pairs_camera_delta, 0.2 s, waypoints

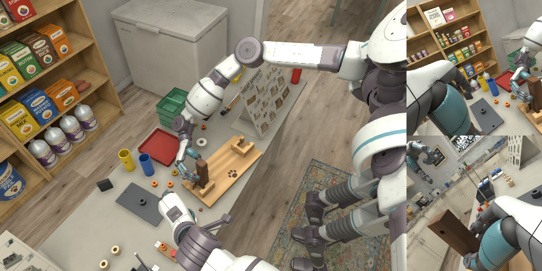R -16 165 1166, 70 70 -18, -69 58 -44, 29, tips 22 29 154, 33 78 155, 9 78 155. L -78 235 845, -2 33 94, 68 69 -23, 64, tips 22 -1 153, 22 -117 155, 8 -55 93. Base. Camera 1907, -6 -65 -76

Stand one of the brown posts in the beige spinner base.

R: position x=+0 y=-1 z=+0 grip=+14 thumb thumb_x=+0 thumb_y=-7 thumb_z=-1 index index_x=+0 index_y=+10 index_z=-1 middle middle_x=+0 middle_y=+11 middle_z=-1 | L: position x=-41 y=-11 z=+35 rotation rx=+5.2 ry=-1.9 rz=-5.1 grip=-7 thumb thumb_x=+0 thumb_y=-3 thumb_z=+1 index index_x=+0 index_y=+3 index_z=+1 middle middle_x=+0 middle_y=+0 middle_z=+0 | base forward=+0 left=+0 turn_left=+0.0
